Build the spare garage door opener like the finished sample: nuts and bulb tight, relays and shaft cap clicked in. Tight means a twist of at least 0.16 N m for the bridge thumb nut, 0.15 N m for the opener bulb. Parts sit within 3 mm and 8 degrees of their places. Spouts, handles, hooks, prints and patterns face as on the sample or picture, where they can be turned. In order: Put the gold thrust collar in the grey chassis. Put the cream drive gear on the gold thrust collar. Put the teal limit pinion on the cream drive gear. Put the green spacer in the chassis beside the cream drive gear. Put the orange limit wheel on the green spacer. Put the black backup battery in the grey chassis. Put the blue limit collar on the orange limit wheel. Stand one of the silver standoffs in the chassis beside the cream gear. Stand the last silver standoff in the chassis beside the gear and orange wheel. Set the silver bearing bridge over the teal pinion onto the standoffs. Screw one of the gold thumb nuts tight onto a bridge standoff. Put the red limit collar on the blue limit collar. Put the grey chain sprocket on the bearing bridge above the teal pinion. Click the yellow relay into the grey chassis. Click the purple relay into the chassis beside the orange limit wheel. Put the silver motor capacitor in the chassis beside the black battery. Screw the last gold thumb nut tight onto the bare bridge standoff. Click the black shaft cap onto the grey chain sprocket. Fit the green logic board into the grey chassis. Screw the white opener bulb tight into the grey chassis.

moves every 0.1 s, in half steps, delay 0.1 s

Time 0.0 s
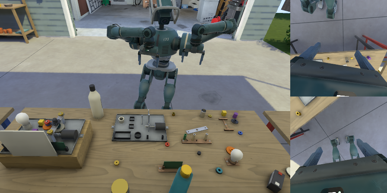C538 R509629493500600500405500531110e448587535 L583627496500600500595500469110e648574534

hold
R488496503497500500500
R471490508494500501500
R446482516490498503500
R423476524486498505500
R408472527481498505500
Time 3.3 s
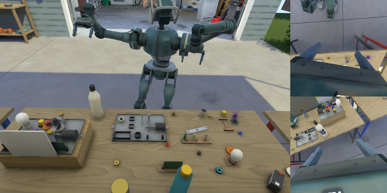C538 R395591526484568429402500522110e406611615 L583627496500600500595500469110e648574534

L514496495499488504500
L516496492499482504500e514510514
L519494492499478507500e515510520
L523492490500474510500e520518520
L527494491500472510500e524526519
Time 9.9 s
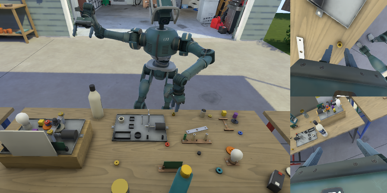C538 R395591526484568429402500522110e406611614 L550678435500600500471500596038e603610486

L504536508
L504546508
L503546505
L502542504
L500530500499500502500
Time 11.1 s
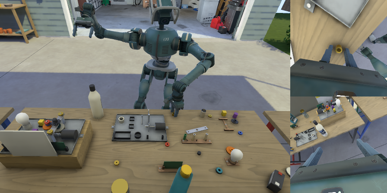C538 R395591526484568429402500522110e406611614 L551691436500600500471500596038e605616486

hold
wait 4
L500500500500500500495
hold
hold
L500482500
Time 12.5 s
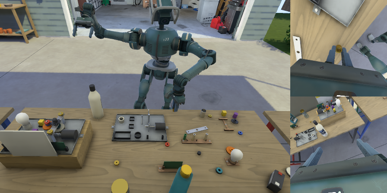C538 R395591526484568429402500522110e406611614 L551679436499600500471500596020e606610487

L502406501e498450509
L500414500e495456509
L499432502e495470506
L500452500e498484503
L500478500e499494502
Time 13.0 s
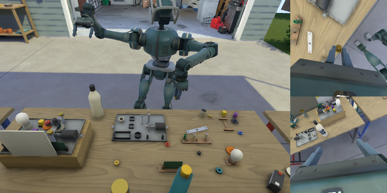C538 R395591526484568429402500522110e406611614 L551655436499600500470500596020e606599489

hold
hold
hold
hold
B503502499
B508507497
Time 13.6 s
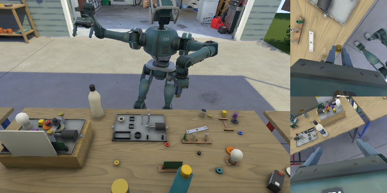C538 R395591526484568429402500522110e406611615 L551652436499600500471500596020e606598489

B514512494
B520517491
B525521489
B530524487
B534528485
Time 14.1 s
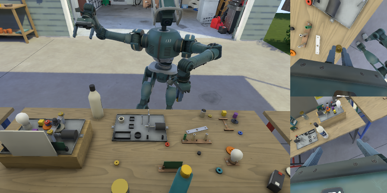C538 R398591519482568429403500525110e411611608 L551652424499600500473500596020e607598477

B538531483
B541534482
B544535481
B545537481
B546537480
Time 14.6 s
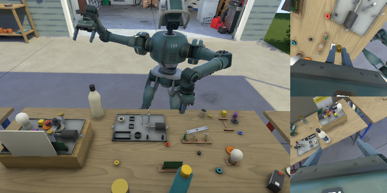C538 R403591502477568430405500531110e421611591 L550652398499600500480500598020e609598449

B546537480
B545536480
B544536481
B541534482
B538531484
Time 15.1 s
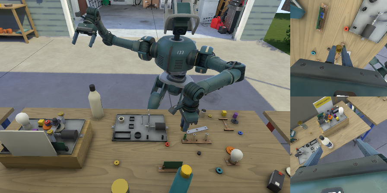C538 R407591483472568432407500538110e432611571 L546652369499600500487500599020e609598415

B534527485
B530524487
B525521489
B520517491
B514512494
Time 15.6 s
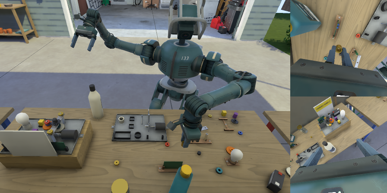C538 R409591471469568434409500542110e438611555 L543652350499600500492500600020e607598390

B508507497
hold
hold
hold
hold
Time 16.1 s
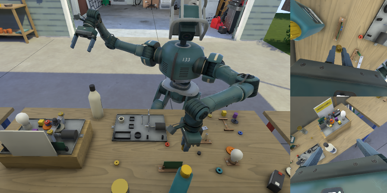C538 R410591468468568434410500543110e440611551 L542652345499600500493500600020e607598384

hold
L491502518500494500500
L481506541500486500500
L469508565500478500500
L461512582500470500500
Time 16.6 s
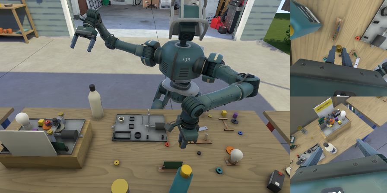C538 R410591467468568434410500543110e440611551 L539653351499600500486500599020e607598384

L454514594501466498500
L453514598501464498500
L452512597500464500500
L452514597500464500500
L453514598500464500500e456482511
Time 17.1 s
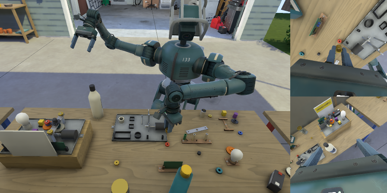C538 R410591467468568434410500543110e440611551 L526656376500600499456501590020e602595385

L453514598501464498500
L453514598503464500500
L453514595502464501500
L454512594500466500500
L458510586500468500500
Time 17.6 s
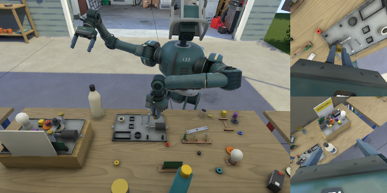C538 R410591467468568434410500543110e440611551 L515660399500600500432500573020e589592389

L467510568500474500500
L478506544500482500500
L488504521
hold
L500500500
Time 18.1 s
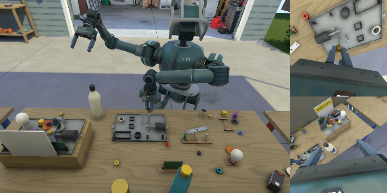C538 R410591467468568434410500543110e440611551 L507662415500600500419500559020e578590394

hold
L500502500
L498514499
L498526499
L498526499
L500522500
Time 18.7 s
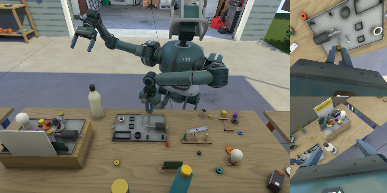C538 R410591467468568434410500543110e440611551 L507665415500600500419500559020e577592393

L500516500
L500514500
hold
hold
hold
